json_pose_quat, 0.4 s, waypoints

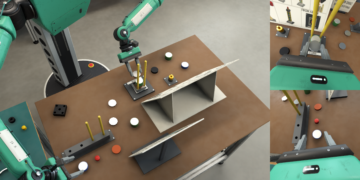R 678 -484 60, 12 70 -71, 98 -17 -1, 64. L 562 41 97, 67 -24 -70, -33 -94 1, 40. Camera 1061 -548 1080, -36 42 -83, 76 65 0
{"right": {"position": [0.678, -0.484, 0.060], "rotation": [0.249, -0.709, -0.593, -0.290], "gripper": 0.064}, "left": {"position": [0.562, 0.041, 0.097], "rotation": [0.069, 0.910, -0.154, 0.378], "gripper": 0.040}}

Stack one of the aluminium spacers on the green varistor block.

{"left": {"position": [0.587, 0.031, 0.092], "gripper": 0.022}}
